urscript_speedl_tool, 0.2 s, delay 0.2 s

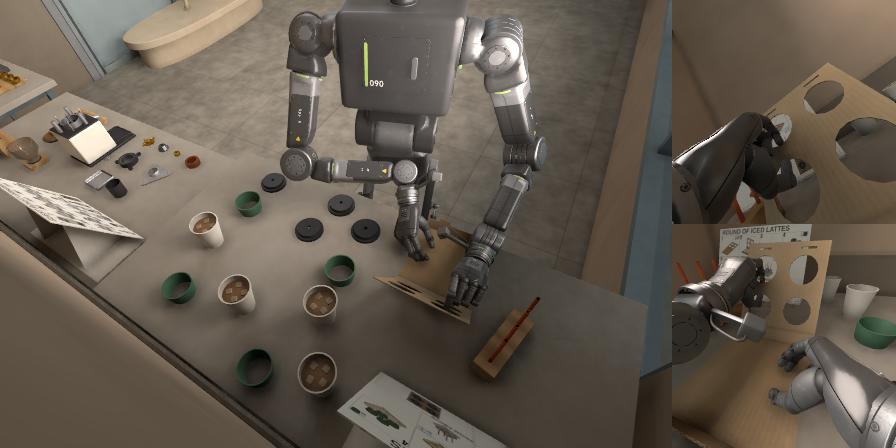R 182 830 554, 48 78 -40, -53 -11 -84, 35, tips 18 23 124, 24 74 125, 7 73 125, -10 41 64, -21 39 58. L 181 748 337, -46 51 -72, 28 86 43, 12, tips 17 -29 106, 17 -68 108, 6 -44 68, -10 -41 61, -22 -40 55. Base. Camera 847, -7 78 62, 100 9 0

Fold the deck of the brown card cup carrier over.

speedl(in_tool([0.000, 0.000, 0.000, 0.00, 0.00, 0.00]), a=5) # right
rq_move(155) # right
set_thumb([0.000, 0.000, 0.000]) # right
set_index([0.000, 0.000, 0.000]) # right
set_middle([0.000, 0.000, 0.000]) # right
set_ring([0.000, 0.000, 0.000]) # right
set_little([0.000, 0.000, 0.000]) # right
speedl(in_tool([0.004, 0.012, 0.055, -0.51, 0.01, 0.00]), a=5) # left
rq_move(255) # left
set_thumb([0.000, 0.000, 0.000]) # left
set_index([0.000, 0.000, 0.000]) # left
set_middle([0.000, 0.000, 0.000]) # left
set_ring([0.000, 0.000, 0.000]) # left
set_little([0.000, 0.000, 0.000]) # left
set_base([0.000, 0.000, 0.00])
